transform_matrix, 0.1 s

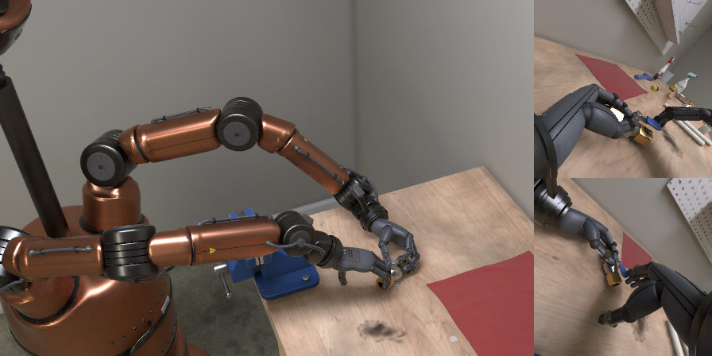R 665 152 41, 8 15 -99, 89 43 13, 73, tips 13 -2 104, 16 86 104, 3 80 105, -10 81 102. L 709 223 35, 31 -94 -16, -94 -32 8, 12, tips 14 -25 103, 17 -41 100, 4 -58 105, -10 -63 102. Camera 1067 -769 1181, -42 64 -65, 88 47 -10
right matrix: -0.445 0.892 0.077 0.665 0.890 0.431 0.148 0.152 0.099 0.135 -0.986 0.041; gripper: 0.073; thumb: 0.013 -0.002 0.104; index: 0.016 0.086 0.104; middle: 0.003 0.080 0.105; ring: -0.010 0.081 0.102
left matrix: 0.129 -0.942 0.309 0.709 -0.124 -0.324 -0.938 0.223 0.984 0.083 -0.159 0.035; gripper: 0.012; thumb: 0.014 -0.025 0.103; index: 0.017 -0.041 0.100; middle: 0.004 -0.058 0.105; ring: -0.010 -0.063 0.102

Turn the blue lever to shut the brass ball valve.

right matrix: -0.447 0.891 0.078 0.658 0.888 0.431 0.157 0.159 0.106 0.139 -0.985 0.041; gripper: 0.058; index: 0.019 0.074 0.106; middle: 0.003 0.080 0.106
left matrix: 0.136 -0.938 0.320 0.713 -0.126 -0.337 -0.933 0.220 0.983 0.086 -0.164 0.032; gripper: 0.000; thumb: 0.016 -0.058 0.089; index: 0.017 -0.039 0.099; middle: 0.004 -0.044 0.100; ring: -0.010 -0.055 0.100
